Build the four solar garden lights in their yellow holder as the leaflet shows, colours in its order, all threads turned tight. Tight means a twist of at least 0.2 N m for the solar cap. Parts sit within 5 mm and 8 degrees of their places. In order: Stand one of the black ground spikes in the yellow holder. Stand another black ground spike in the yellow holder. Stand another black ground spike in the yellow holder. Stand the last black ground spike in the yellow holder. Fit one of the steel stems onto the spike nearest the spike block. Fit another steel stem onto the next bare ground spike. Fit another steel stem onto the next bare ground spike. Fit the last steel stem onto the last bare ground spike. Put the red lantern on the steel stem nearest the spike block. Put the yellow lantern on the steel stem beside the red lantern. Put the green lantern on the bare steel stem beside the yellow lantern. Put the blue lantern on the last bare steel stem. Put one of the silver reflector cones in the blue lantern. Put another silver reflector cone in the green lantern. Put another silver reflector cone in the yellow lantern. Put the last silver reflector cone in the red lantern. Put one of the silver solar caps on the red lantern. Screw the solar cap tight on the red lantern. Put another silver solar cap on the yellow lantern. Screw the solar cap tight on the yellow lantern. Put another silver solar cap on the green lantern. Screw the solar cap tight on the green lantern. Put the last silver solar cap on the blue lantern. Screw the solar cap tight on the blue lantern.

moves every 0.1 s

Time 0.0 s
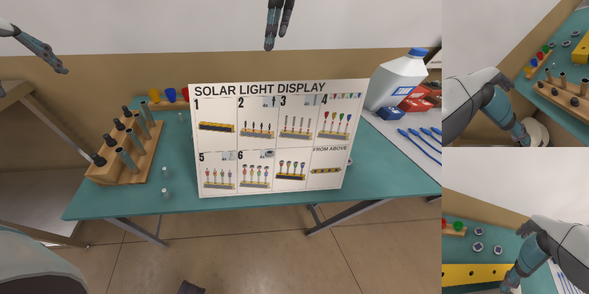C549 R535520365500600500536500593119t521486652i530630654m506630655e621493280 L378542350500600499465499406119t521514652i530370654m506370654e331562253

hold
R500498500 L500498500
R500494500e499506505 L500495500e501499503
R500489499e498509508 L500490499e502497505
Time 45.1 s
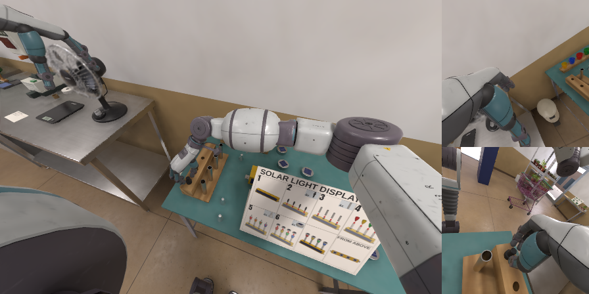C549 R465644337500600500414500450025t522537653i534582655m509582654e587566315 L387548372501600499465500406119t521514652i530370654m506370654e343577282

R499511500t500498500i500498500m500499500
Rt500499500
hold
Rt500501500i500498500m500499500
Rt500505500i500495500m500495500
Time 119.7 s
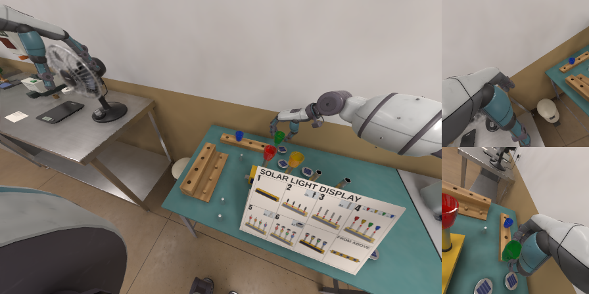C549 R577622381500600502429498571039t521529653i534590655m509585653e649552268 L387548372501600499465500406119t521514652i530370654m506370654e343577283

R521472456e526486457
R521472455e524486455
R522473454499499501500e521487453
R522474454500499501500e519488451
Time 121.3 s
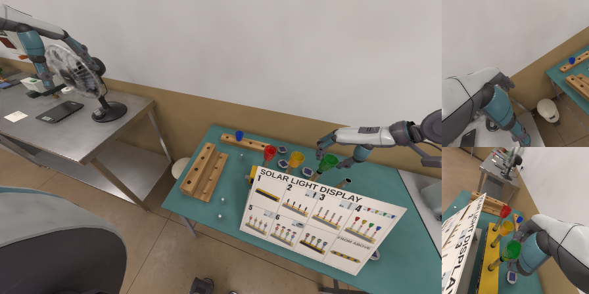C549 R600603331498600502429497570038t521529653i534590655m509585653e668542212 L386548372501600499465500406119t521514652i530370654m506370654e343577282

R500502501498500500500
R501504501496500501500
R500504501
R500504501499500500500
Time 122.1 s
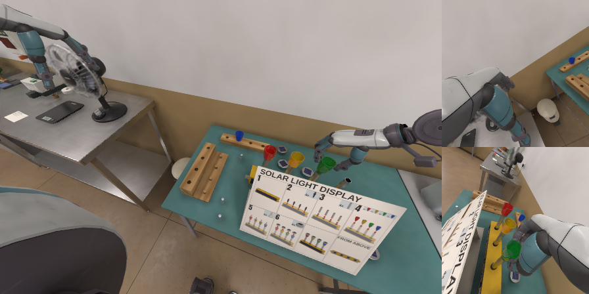C549 R600607331498600499429499570038t521529653i534590655m509585653e667543214 L386548372501600499465500406119t521514652i530370654m506370654e343577282

hold
hold
R500506500
R500512500t502510498i499492499m500499500
R500512500t501503500i499497500
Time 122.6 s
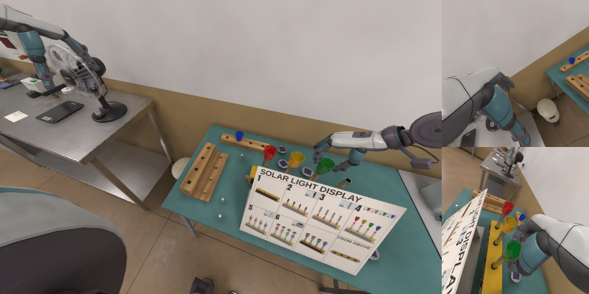C549 R600609331498600499429499570039t521529653i534590655m509585653e668544214 L386548372501600499465500406119t521514652i530370654m506370654e343577282

R500506500t500499500i500501500m500501500
hold
Rt500499500i500501500m500501500
Ri500501500m500502500
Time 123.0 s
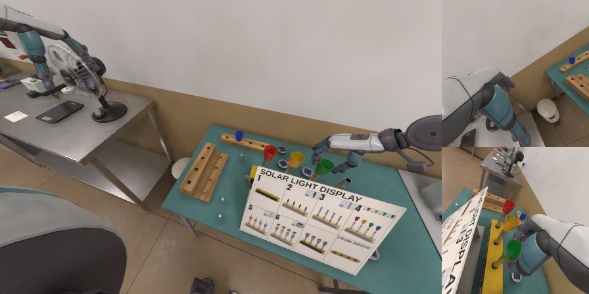C549 R600611331498600499429499570042t521527653i534592655m509586653e667545214 L386548372501600499465500406119t521514652i530370654m506370654e343577282

Rt500497500i500503500m500503500
Rt500496500i500504500m500504500
Ri500502500m500504500
Ri500499500m500504501
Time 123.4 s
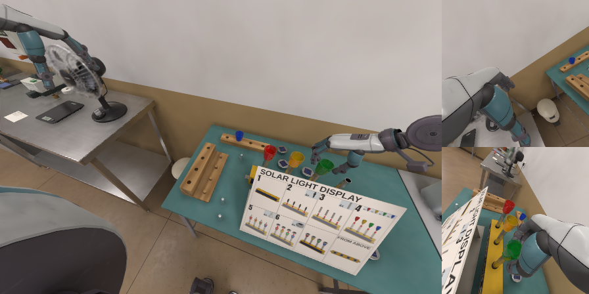C549 R600611331498600499429499570049t521523653i534595655m509591653e667545214 L386548372501600499465500406119t521514652i530370654m506370654e343577282

R500497500
R500484501t500496500i499502500m500506501e500492500
R499471502t500494500i499505500m500507500
R493467509500498500500
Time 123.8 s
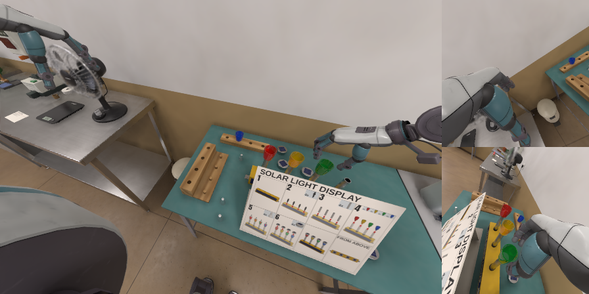C549 R600603332498600499429499570058t521519653i533597655m509597654e668542214 L387548372501600499465500406119t521514652i530370654m506370654e343577283

R484475518500497500500
R475486531500496500500
R468498539500496499500e491498553
R465509543500495499500e488500556
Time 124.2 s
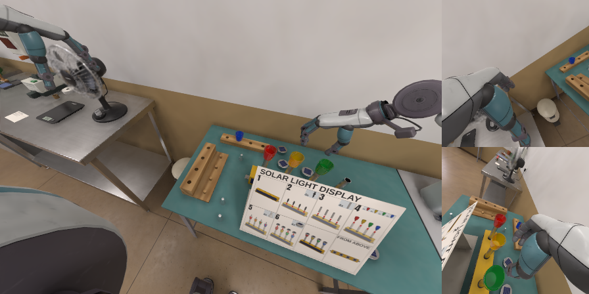C549 R588598346498600499424500565061t521517653i533599655m509599654e665541230 L387548372500600499465499406119t521514652i530370654m506370654e342577282

R465513542501495500500e485504555
R465517540501496500500e483508552
R466520539501496500500e480510551
R467521539501495500500e478511548
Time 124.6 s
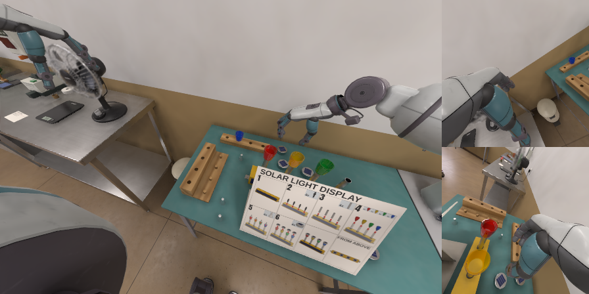C549 R574605363498600498420500560061t521517653i533599655m509599654e658544253 L386548372500600499465500406119t521514652i530370654m506370654e343577283

R467523539501495500500e476512546
R467525539501496499500e474514545
R467525539502496499500e472515543
R468526538502496500500e469515541
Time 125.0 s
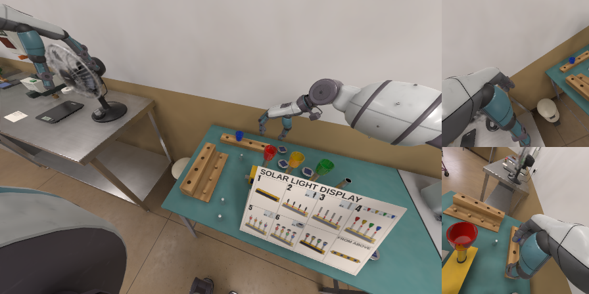C549 R560616380499600499416500554061t521517653i533599655m509599654e646549273 L386548372500600499465499406119t521514652i530370654m506370654e343577282

R468526538502496500500e467516539
R468527537501496499500e464518538
R469529537501495499500e462519537
R469528538502495500500e460519535
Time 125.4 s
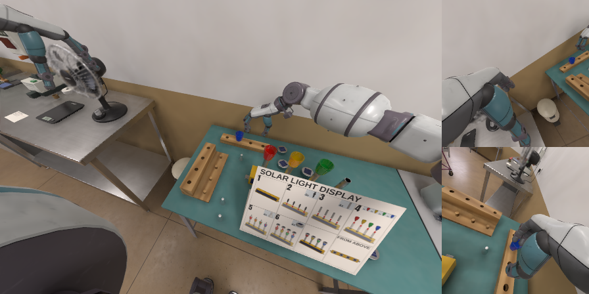C549 R546627396499600499412500548061t521517653i533599655m509599654e630557290 L387548372500600499465499406119t521514652i530370654m506370654e343577282

R470529537502496500500e458520532
R471529534501496499500e457519529
R474526531502496499500e457517526
R479524525502497499500e464516519
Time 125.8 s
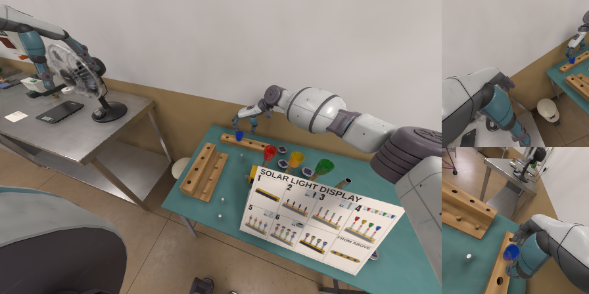C549 R534639410500600499409500543061t521517653i533599655m509599654e611565303 L387548372501600499465500406119t521514652i530370654m506370654e343577282

R486518518e473511513
R493512509501499500500e486507507
Re496502502
hold
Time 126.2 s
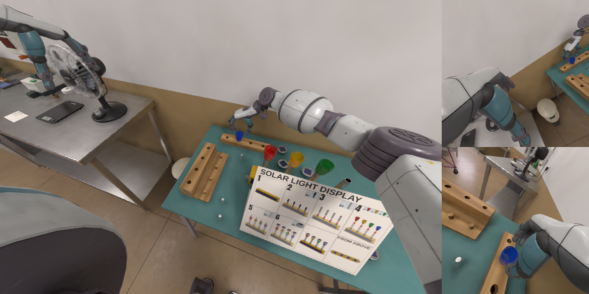C549 R531643414500600500409500541061t521517653i533599655m509599654e603568307 L386548372501600499465500406119t521514652i530370654m506370654e343577282

hold
hold
hold
R500501501
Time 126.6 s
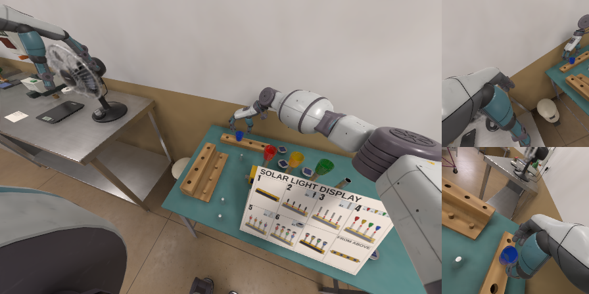C549 R531643414500600500409500541061t521517653i533599655m509599654e604568307 L387548372501600499465500406119t521514652i530370654m506370654e343577282

hold
hold
hold
hold
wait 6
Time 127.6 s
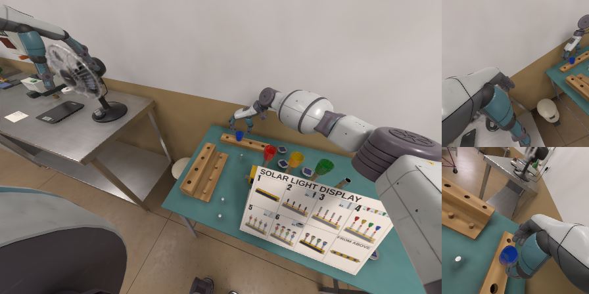C549 R531643414500600500409500541061t521517653i533599655m509599654e604568307 L387548372501600499465500406119t521514652i530370654m506370654e343577282

R500507501t500502500
R500515502t500506500i500498500m500499500
R500520502t500502500
R501518502t500502500
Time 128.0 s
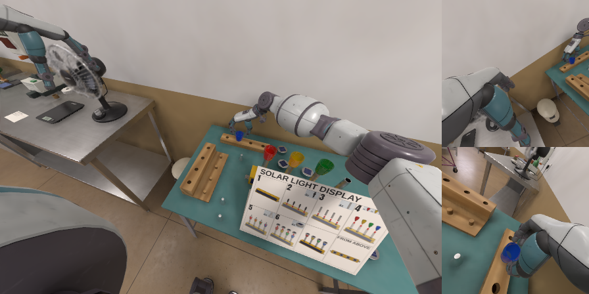C549 R532649415500600500409500541057t521521653i533597655m509598654e601572307 L387548372501600499465500406119t521514652i530370654m506370654e343577282

R500510501t500498500m500498501
R499503500m500499500
hold
Rt500501500i500498500m500498500
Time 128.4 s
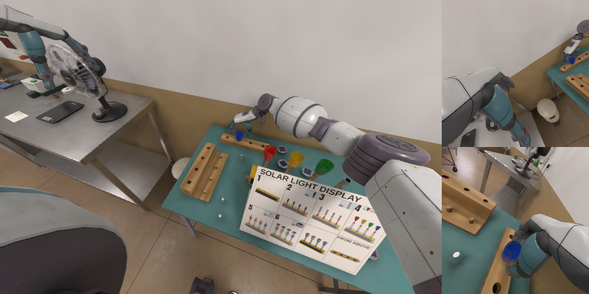C549 R531651415500600500409500541057t521520653i533597655m509597654e600573307 L387548372501600499465500406119t521514652i530370654m506370654e343577283

R500501500t500505500i500494500m500495500
Rt500509500i500491500m500491500
Rt500511500i500489500m500490500
Rt500504500i500494500m500495500
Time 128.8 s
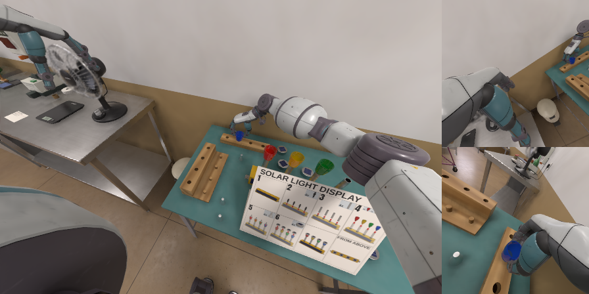C549 R531651415500600500409500541042t521526654i534590656m509587654e600573307 L387548372501600499465500406119t521514652i530370654m506370654e343577282

Rt500498500i500499499m500495500
Rt501505499i500495499m500499500
Rt502511498i499493499m500497499
R500497500t502517497i499491498m500496498
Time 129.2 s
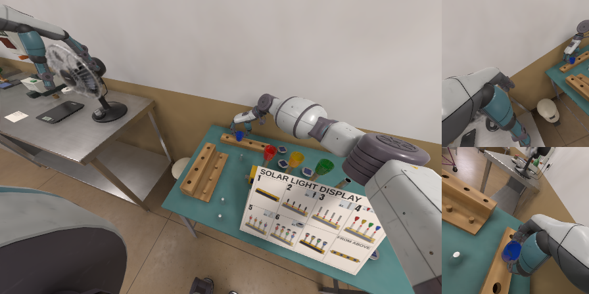C549 R531651415500600500409500541040t521527653i534590655m509584654e600573307 L387548372501600499465500406119t521514652i530370654m506370654e343577282

R501483500t502515497i499490498
R503468498t502515498i499488498m500496499e513480500
R512461488500502500500t502514497i499488498e528474492
R523463477500503500500e541476482
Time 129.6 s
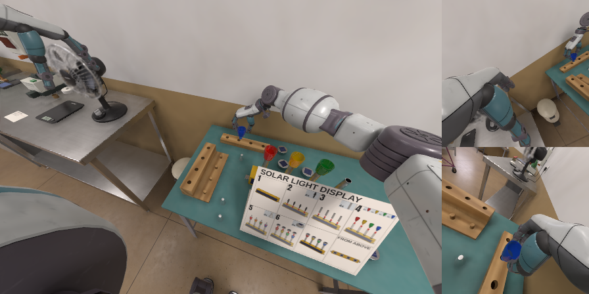C549 R535638412500600501410500543038t521528653i534590655m509583653e607566306 L387548372501600499465500406119t521514652i530370654m506370654e343577282

R530466471499503500500e545479475
R532468469499503501500e544481473
R532470468499503501500e542482470
R532471468499504501500e540482468
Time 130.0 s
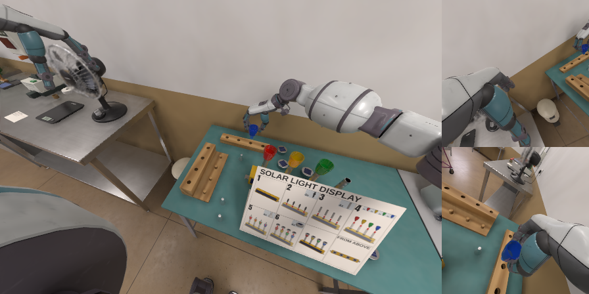C549 R548624398500600501412500547038t521528653i534590655m509583653e626557294 L386548372501600499465500406119t521514652i530370654m506370654e343577282

R532471468499504501500e537483467
R533471467499503500500e535484466
R534472467499503500500e532484465
R534474467499503501500e530485463
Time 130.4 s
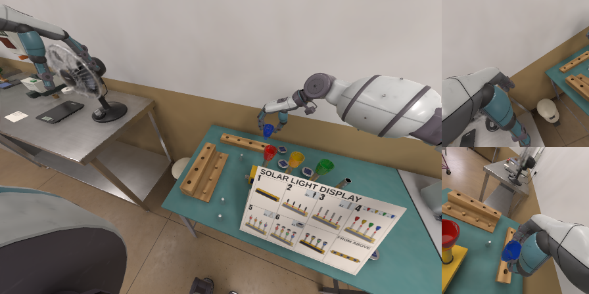C549 R562612385500600501415499552038t521528653i534590655m509583653e642550279 L387548372501600499465500406119t521514652i530370654m506370654e343578282

R534474467499503501500e528486462
R534475466498503500500e527488461
R534475466498504500500e525488460
R535476466499504501500e523489458
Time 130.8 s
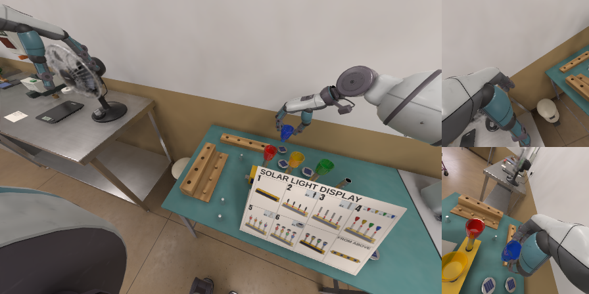C549 R576601370499600501418499557038t521528653i534590655m509583653e653544262 L386548372501600499465500406119t521514652i530370654m506370654e343577282

R535476466499503501500e521489456
R536478465499503500500e519491456
R536480464499503500500e517492455
R536481464499503501500e515493454
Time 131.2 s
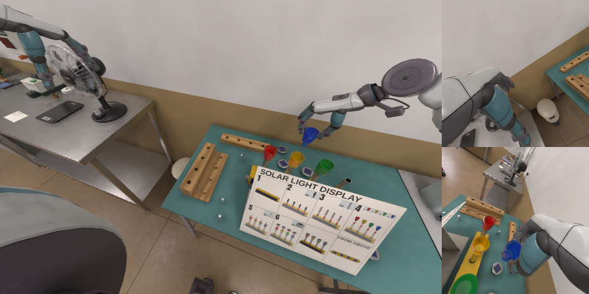C549 R591592355499600501420498560038t521528653i534590655m509583653e662540243 L386548371501600499465500406119t521514652i530370654m506370654e343577282

R537482464499504500500e513494452
R537485463498504500500e510496454
R538488463499503500500e508497453
R539493463499503500500e507498450
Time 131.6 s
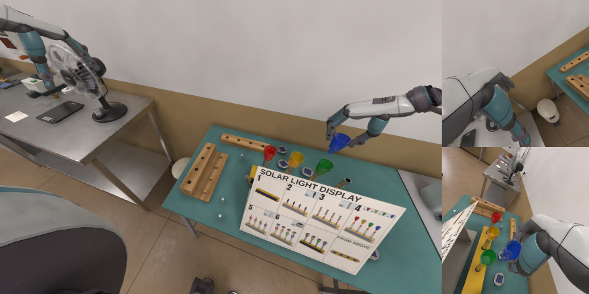C549 R607586339499600501424498564038t521528653i534590655m509583653e667538222 L387548372501600499465500406119t521514652i530370654m506370654e343577282

R538501462499504501500e504501452
R536509464499503501500e502503454
R531521471499503500500
R523532479499503500500
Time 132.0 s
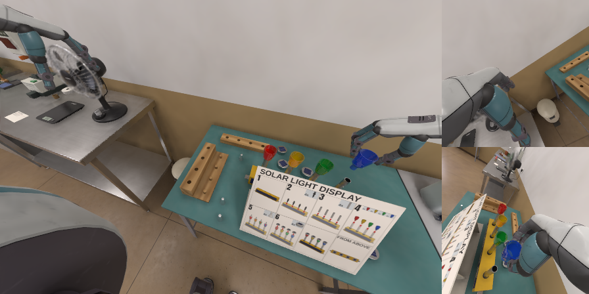C548 R621592325498600501427498568038t521528653i534589655m509583653e668540202 L387548372501600499465500406119t521514652i530370654m506370654e343577283

R513532488499503500500
R506527495
R501519499
R500511500
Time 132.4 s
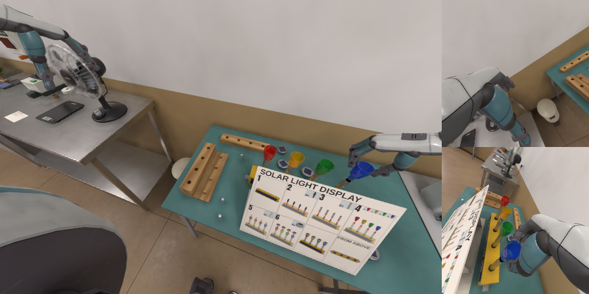C549 R623602323498600500428498570038t521528653i534589655m509583653e668542198 L386548372501600499465500406119t521514652i530370654m506370654e343577282

R500504500
hold
R500500500
Rt503514497i498487497
hold
